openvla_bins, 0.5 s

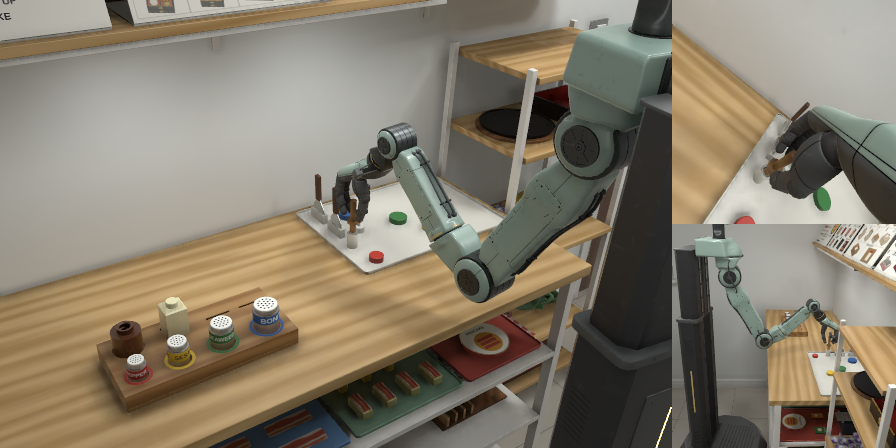R 43 -31 1672, -2 86 51, -57 -43 70, 30, tips 20 31 149, 30 81 150, 8 81 150, -13 48 79. Base. Camera 928, 2 -86 -51

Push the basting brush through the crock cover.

128 128 128 128 128 128 36 128 133 128 128 121 128 128 122 128 128 128 128 128 128 128
